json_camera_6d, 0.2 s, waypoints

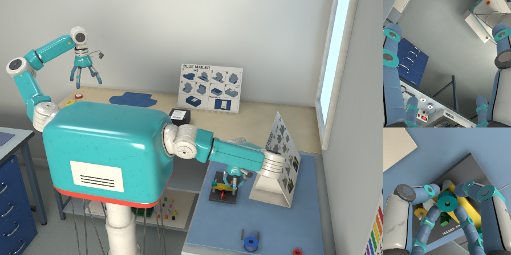R 196 265 1759, 0 87 49, -99 -6 10, 30, tips 0 -22 123, 21 0 123, 0 22 123, -21 0 123. L -496 -221 1789, 0 87 49, 97 12 -21, 126, tips 0 73 123, 73 0 123, 0 -73 123, -73 0 123. Base. Camera 1175, 0 -87 -49
{"right": {"position": [0.196, 0.265, 1.759], "rotation": [-0.112, 0.488, -0.866, -0.994, -0.056, 0.097], "gripper": 0.030, "thumb": [0.000, -0.022, 0.123], "index": [0.021, 0.000, 0.123], "middle": [0.000, 0.022, 0.123], "ring": [-0.021, 0.000, 0.123]}, "left": {"position": [-0.496, -0.221, 1.789], "rotation": [0.242, -0.477, 0.845, 0.970, 0.116, -0.212], "gripper": 0.126, "thumb": [0.000, 0.073, 0.123], "index": [0.073, 0.000, 0.123], "middle": [0.000, -0.073, 0.123], "ring": [-0.073, 0.000, 0.123]}, "base": [0.000, 0.000, 0.000]}

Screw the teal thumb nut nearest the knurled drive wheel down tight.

{"right": {"position": [0.196, 0.265, 1.759], "rotation": [0.350, 0.458, -0.817, -0.937, 0.172, -0.305], "gripper": 0.030, "thumb": [0.000, -0.022, 0.123], "index": [0.022, 0.000, 0.123], "middle": [0.000, 0.022, 0.123], "ring": [-0.022, 0.000, 0.123]}, "left": {"position": [-0.496, -0.221, 1.789], "rotation": [0.242, -0.477, 0.845, 0.970, 0.116, -0.212], "gripper": 0.126, "thumb": [0.000, 0.073, 0.123], "index": [0.073, 0.000, 0.123], "middle": [0.000, -0.073, 0.123], "ring": [-0.073, 0.000, 0.123]}, "base": [0.000, 0.000, 0.000]}
